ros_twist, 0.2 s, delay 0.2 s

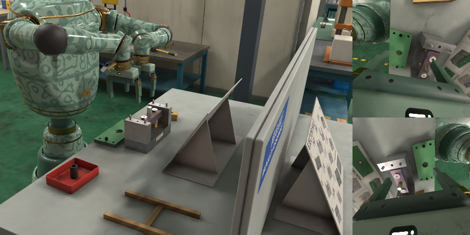R 393 -88 203, 2 9 -100, -100 0 -2, 110. L 379 56 181, 1 -9 -100, 100 -1 1, 110. Base. Camera 1040 -1167 687, -34 85 -41, 92 39 5

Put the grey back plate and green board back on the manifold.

right_twist: {linear: {x: -0.091, y: -0.036, z: -0.185}, angular: {x: -0.11, y: 0.01, z: -0.04}}
right_gripper: {position: 0.110}
left_twist: {linear: {x: -0.056, y: 0.009, z: -0.217}, angular: {x: 0.10, y: 0.02, z: 0.00}}
left_gripper: {position: 0.110}
cmd_vel: {linear: {x: 0.000, y: 0.000}, angular: {z: 0.00}}
